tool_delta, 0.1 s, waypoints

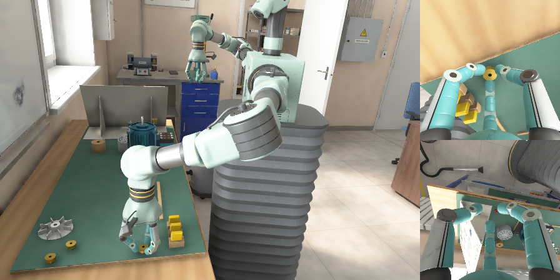R -52 260 1522, 0 100 0, -12 0 -99, 31, tips 0 -23 147, 20 12 146, -20 12 147. L -140 543 618, 0 100 0, -94 0 -33, 19, tips 0 18 146, 16 -9 146, -15 -8 146. Base. Camera 576, 2 36 93, 100 -6 0

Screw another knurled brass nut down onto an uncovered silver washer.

R500500500500500500499t500500500i499500500m500500500 L494500484500500500485t500492497i489506495m511506495 B500500501
